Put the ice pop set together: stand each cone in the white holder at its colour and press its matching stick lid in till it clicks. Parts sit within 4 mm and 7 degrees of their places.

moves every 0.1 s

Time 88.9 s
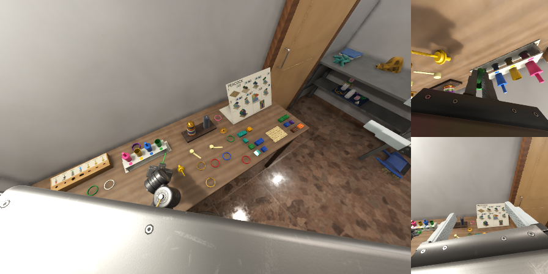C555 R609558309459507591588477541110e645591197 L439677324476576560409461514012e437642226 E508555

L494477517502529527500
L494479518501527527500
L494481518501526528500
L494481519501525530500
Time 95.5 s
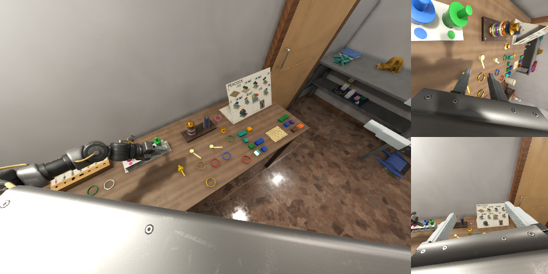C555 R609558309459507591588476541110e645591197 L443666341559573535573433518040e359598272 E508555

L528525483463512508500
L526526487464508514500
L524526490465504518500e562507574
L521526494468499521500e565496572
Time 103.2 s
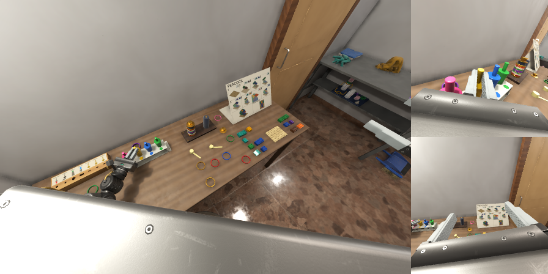C555 R609558309459507591588477541110e644591198 L398673352522505597597501478012e369614265 E508555

L501514500
hold
hold
L501507500496501500500
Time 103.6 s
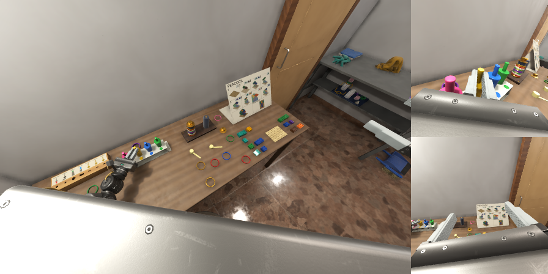C555 R609558309459507591588477541110e644591198 L398673352522504597598501478012e370615265 E508555

L501502500497501500520
L501501500
hold
L500499500
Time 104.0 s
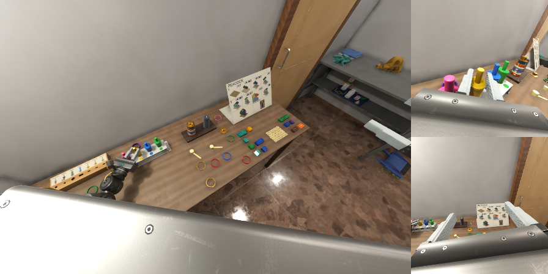C555 R609558309459507591588476541110e646591196 L399673350523506597597500477032e369613264 E508555

L500498499500500500500
L499496495
L497494489
L494488478
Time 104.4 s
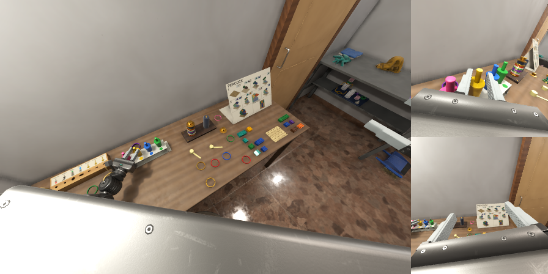C555 R609558309459507591588477541110e645591197 L398672349523506597597500477032e367612263 E508555

L492482469500500499540e482483477
L492476464500500500540e479480468
L492474463500500500540e480479466
L493475468501500500540e483479471
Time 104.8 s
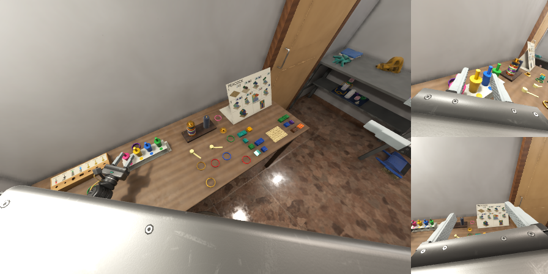C555 R609558309459507591588476541110e645591197 L395663335522507597597500478058e359604252 E508555

L494478474501500500540e487482476
L496484482501500500538e491486483
L497490489e494491490
L498495495e497496495
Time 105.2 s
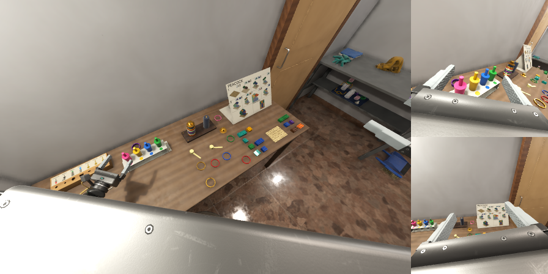C555 R609558309459507591588477541110e645591197 L393656327522506597597500478110e355598245 E508555

hold
hold
hold
L500500500
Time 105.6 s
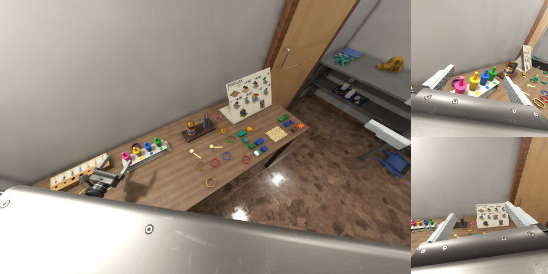C555 R609558309459507591588476541110e645591197 L393656326522506597597500478110e355597244 E508555

hold
L501500499
hold
hold
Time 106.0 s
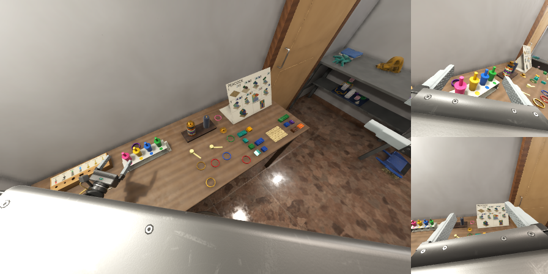C555 R609558309459507591588476541110e645591197 L393656326522506597597500478110e355597244 E508555

hold
hold
hold
hold
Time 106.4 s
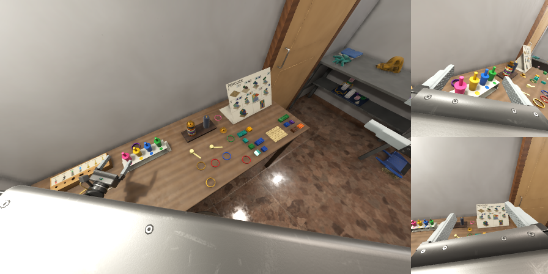C555 R609558309459507591588476541110e645591197 L393656326522506597597500478110e355597244 E508555

hold
hold
hold
hold
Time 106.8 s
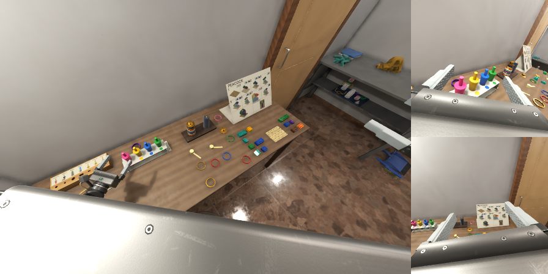C555 R609558309459507591588476541110e645591197 L393656326522506597597500478110e355597244 E508555

hold
hold
hold
hold
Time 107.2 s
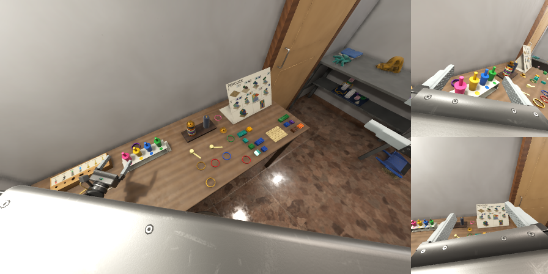C555 R609558309459507591588476541110e645591197 L393656326522506597597500478110e355597244 E508555

done
